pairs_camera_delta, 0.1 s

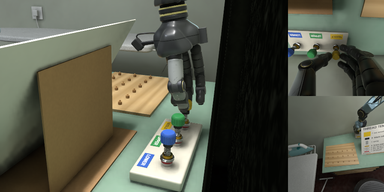R 94 6 638, 17 95 27, 34 -31 89, 23, tips 0 -24 176, 30 19 177, 0 22 179, -30 17 177. Camera 1077, 2 -94 -34

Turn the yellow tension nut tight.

position x=+0 y=-1 z=+1 rotation rx=-1.0 ry=+20.1 rz=+7.2 grip=-15 thumb thumb_x=+0 thumb_y=+4 thumb_z=-1 index index_x=+0 index_y=+0 index_z=+0 middle middle_x=+0 middle_y=-4 middle_z=-2 ring ring_x=+0 ring_y=+0 ring_z=+0
